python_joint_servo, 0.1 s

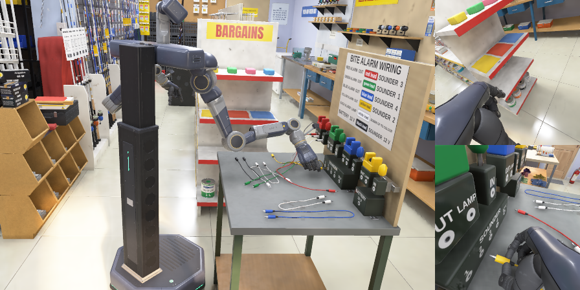R joints 58 33 -31 67 -25 -81 118, 420 -639 20, 38 -32 -87, -71 -71 -5, 0, tips 18 35 106, 19 56 108, 7 45 62, -10 43 55, -22 42 50. L joints 100 46 -77 131 55 -86 30, 375 287 181, 4 -26 -97, -98 -17 0, 72, tips 15 12 123, 15 -106 124, 6 -44 74, -10 -40 66, -21 -39 59. Torso joints 627. Base. Camera -1055 -1277 661, 72 61 -33, 66 -75 5
right.servo_j([1.012, 0.574, -0.541, 1.175, -0.439, -1.415, 2.051])
right.gripper.move(0.000)
right.move_thumb(0.018, 0.035, 0.106)
right.move_index(0.019, 0.056, 0.108)
right.move_middle(0.007, 0.045, 0.062)
right.move_ring(-0.010, 0.043, 0.055)
right.move_little(-0.022, 0.042, 0.050)
left.servo_j([1.745, 0.806, -1.346, 2.285, 0.960, -1.496, 0.518])
left.gripper.move(0.072)
left.move_thumb(0.015, 0.012, 0.123)
left.move_index(0.015, -0.106, 0.124)
left.move_middle(0.006, -0.044, 0.074)
left.move_ring(-0.010, -0.040, 0.066)
left.move_little(-0.021, -0.039, 0.059)
torso.move(0.627)
base.move(0.000, 0.000, 0.000)

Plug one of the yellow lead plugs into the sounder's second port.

right.servo_j([1.009, 0.582, -0.537, 1.168, -0.428, -1.420, 2.046])
right.move_thumb(0.019, 0.045, 0.102)
right.move_index(0.021, 0.047, 0.103)
right.move_ring(-0.010, 0.044, 0.055)
left.move_index(0.016, -0.106, 0.124)
left.move_little(-0.022, -0.038, 0.060)
